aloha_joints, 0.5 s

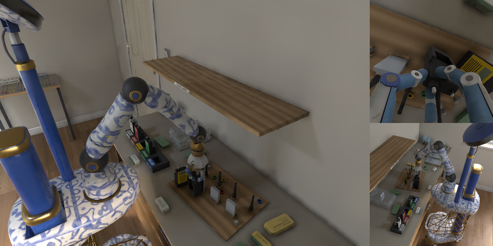R joints 21 29 3 111 -3 39 -104, 467 -138 124, 0 0 -100, 4 100 0, 18, tips 0 -14 144, 16 6 146, -18 8 146. Torso joints 528. Base. Camera 14 -806 915, 43 74 -51, 86 -52 -2
[0.375, 0.515, 0.060, 1.946, -0.048, 0.681, -1.815, 0.13, 0.000, -0.014, 0.144, 0.016, 0.006, 0.146, -0.018, 0.008, 0.146, 0.528, 0.000, 0.000, 0.000]

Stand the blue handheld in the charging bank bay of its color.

[0.321, 0.315, 0.033, 1.936, -0.066, 0.909, -1.654, 0.02, 0.000, 0.006, 0.132, -0.017, -0.008, 0.122, 0.015, -0.007, 0.123, 0.528, 0.000, 0.000, 0.000]
